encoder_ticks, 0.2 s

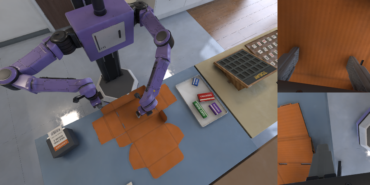R joints 96 77 80 136 -75 -96 2, 404 -253 60, 23 -1 -97, -97 4 -23, 0. L joints 100 -1 60 57 -40 -84 74, 575 -22 15, 1 0 -100, 3 100 0, 94. Torso joints 669. Base. Camera 703 -188 835, -30 23 -93, 53 85 4
3136,2925,2955,3600,1189,961,2068,0,3181,2031,2733,2700,1589,1091,2893,94,669,0,0,2048

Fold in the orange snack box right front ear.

3124,2896,2948,3552,1173,984,2043,0,3166,2025,2728,2687,1582,1098,2885,94,668,0,0,2048
